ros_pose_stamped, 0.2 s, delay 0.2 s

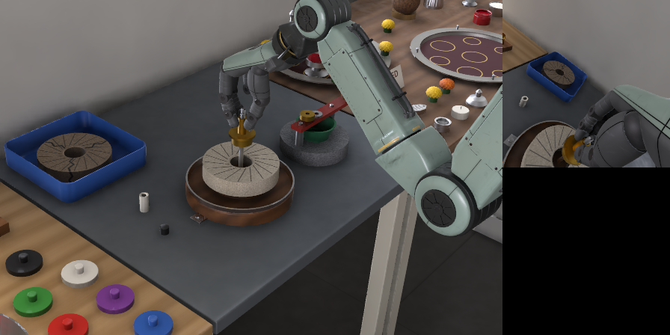R 246 -525 161, 3 -1 -100, 33 -94 2, 4, tips 19 43 148, 31 67 149, 8 66 149, -14 51 67. Base. Camera 871 519 854, -44 -71 -55, -86 50 4
pose: {position: {x: 0.2457, y: -0.5251, z: 0.1608}, orientation: {x: 0.986, y: 0.168, z: 0.012, w: 0.009}}
gripper: {position: 0.0039}
thumb: {thumb_x: 0.0191, thumb_y: 0.0431, thumb_z: 0.1482}
index: {index_x: 0.0312, index_y: 0.0665, index_z: 0.1493}
middle: {middle_x: 0.0076, middle_y: 0.0657, middle_z: 0.1490}
ring: {ring_x: -0.0137, ring_y: 0.0514, ring_z: 0.0670}
base: {forward: 0.0000, left: 0.0000, turn_left: 0.000}

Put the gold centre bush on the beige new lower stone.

pose: {position: {x: 0.2461, y: -0.5245, z: 0.1157}, orientation: {x: 0.986, y: 0.168, z: 0.012, w: 0.012}}
gripper: {position: 0.0000}
thumb: {thumb_x: 0.0195, thumb_y: 0.0560, thumb_z: 0.1439}
index: {index_x: 0.0302, index_y: 0.0624, index_z: 0.1483}
middle: {middle_x: 0.0077, middle_y: 0.0587, middle_z: 0.1455}
ring: {ring_x: -0.0136, ring_y: 0.0514, ring_z: 0.0670}
base: {forward: 0.0001, left: 0.0000, turn_left: 0.000}
